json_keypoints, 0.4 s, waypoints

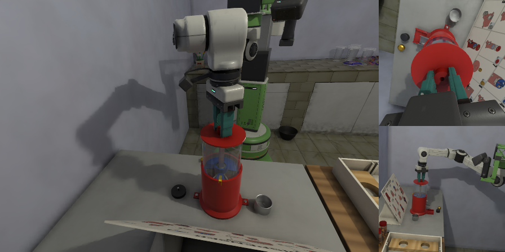R 934 102 296, 0 0 -100, 68 73 0, 27. Base. Camera 1300 225 536, -73 -45 -51, -48 87 -7
{"arm": {"points": [933.6, 101.4, 415.6, 917.5, 84.5, 295.5, 949.7, 119.1, 295.6]}, "base": [0.0, 0.0, 0.000]}

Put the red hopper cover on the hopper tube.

{"arm": {"points": [931.8, 99.5, 406.0, 926.4, 94.2, 285.9, 940.1, 108.8, 286.3]}}
